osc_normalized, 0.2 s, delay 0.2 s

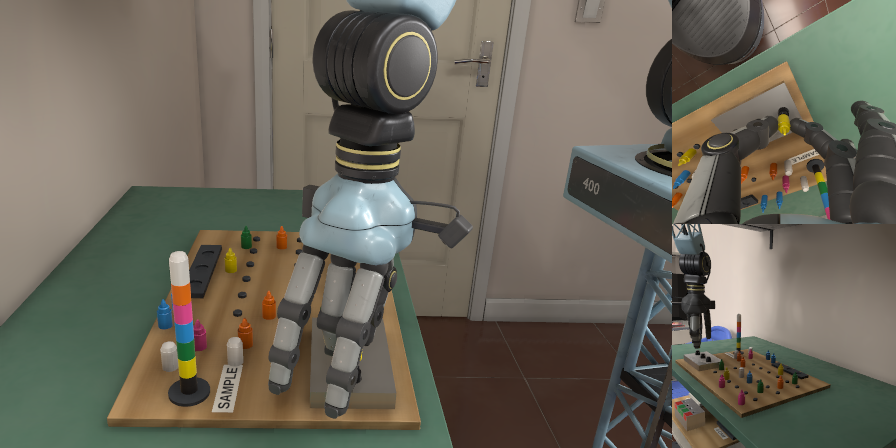R 544 108 87, 2 2 -100, 64 76 3, 13, tips 0 -19 175, 30 96 176, 0 17 178, -30 94 176. Camera 679 599 425, -20 -90 -39, -98 21 3

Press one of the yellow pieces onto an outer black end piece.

[0.001, 0.000, -0.036, 0.013, -0.006, 0.000, 1.00, 0.000, 0.000, 0.000, 0.000, -0.007, 0.000, 0.000, 0.000, 0.000, 0.000, 0.000, 0.000]
